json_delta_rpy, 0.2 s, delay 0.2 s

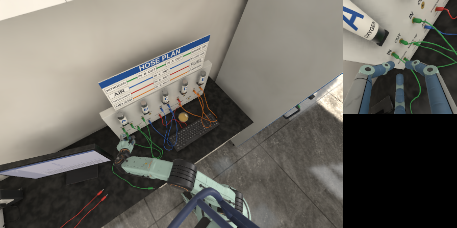R 602 310 229, 75 -23 -62, -65 -5 -76, 28, tips 0 -22 147, 19 11 147, -19 11 146. Base. Camera 168 242 1216, 39 -26 -89, -53 -85 1

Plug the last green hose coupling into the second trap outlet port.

{"arm": {"position": {"x": -23.6, "y": 5.6, "z": -2.1}, "rotation": {"roll": 0.7, "pitch": -0.2, "yaw": -8.0}}}
